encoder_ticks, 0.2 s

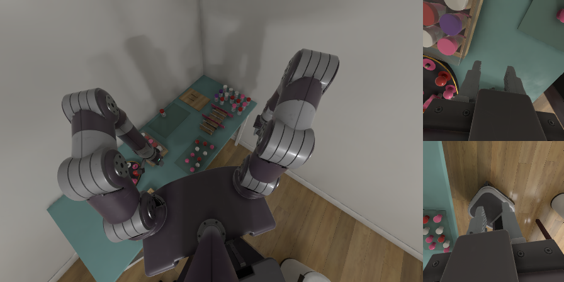R joints 40 11 44 104 0 20 1, 297 -387 204, 0 0 -100, -65 -76 0, 28. L joints 1 32 38 111 19 -2 -62, 336 196 112, 0 1 -100, -67 -74 -1, 40. Torso joints 809. Base. Head -17 63. Camera 3 -20 884, 43 -13 -89, -30 -95 0
2501,2176,2551,3234,2046,2280,2054,28,2061,2417,2479,3315,2264,2023,1340,40,809,0,0,2048,1851,2766

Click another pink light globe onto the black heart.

2501,2177,2550,3234,2047,2281,2052,28,1939,2387,2528,3272,2335,2053,1441,40,809,0,0,2048,1851,2766
